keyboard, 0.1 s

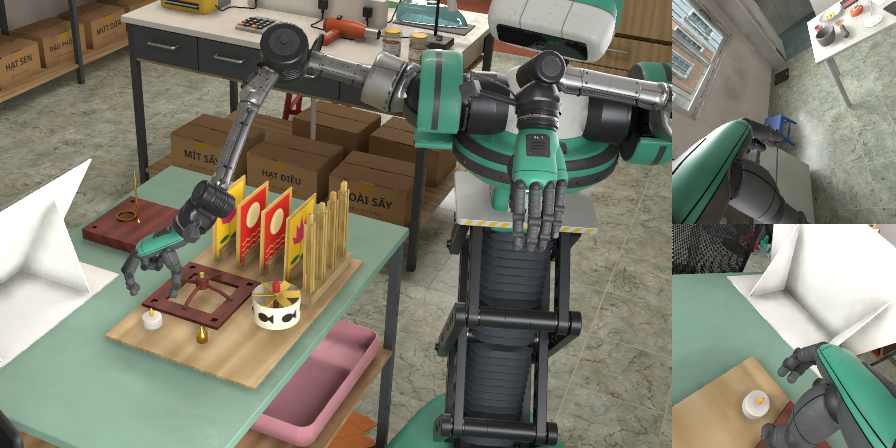R -316 973 1413, -6 99 -9, -100 -6 7, 58, tips 15 10 124, 24 83 125, 6 83 125, -10 40 66, -21 39 60. L 291 643 1135, 0 100 0, 8 0 100, 96, tips 15 12 123, 21 -106 124, 4 -106 125, -13 -107 122, -28 -104 102. Base. Camera 1056, 2 50 87, 100 -3 0

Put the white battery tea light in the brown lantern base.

R> a2 f4 s3 x2 middle -1 -1 -1
